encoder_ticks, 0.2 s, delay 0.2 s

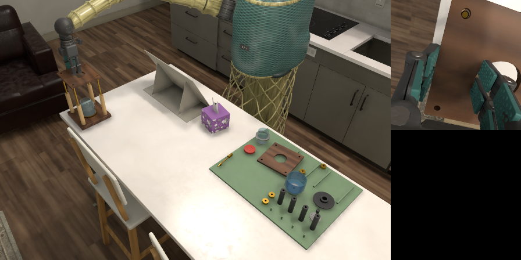R joints 117 41 41 54 123 78 10, 930 -574 288, 3 -3 -100, 15 99 -2, 52. Torso joints 763. Base. Camera 1684 890 1250, -57 -47 -67, -65 76 1
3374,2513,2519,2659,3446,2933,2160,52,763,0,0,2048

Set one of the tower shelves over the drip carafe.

3363,2516,2524,2655,3454,2930,2154,42,763,0,0,2048
